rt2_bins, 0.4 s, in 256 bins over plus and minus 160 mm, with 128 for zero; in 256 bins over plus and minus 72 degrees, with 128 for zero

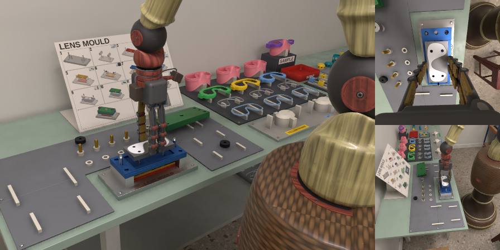R 493 -128 99, 1 0 -100, -86 52 -1, 57. Base. Camera 108 604 573, 32 -83 -46, -93 -38 4

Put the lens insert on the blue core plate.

0 128 128 125 128 128 128 173 128 128 128
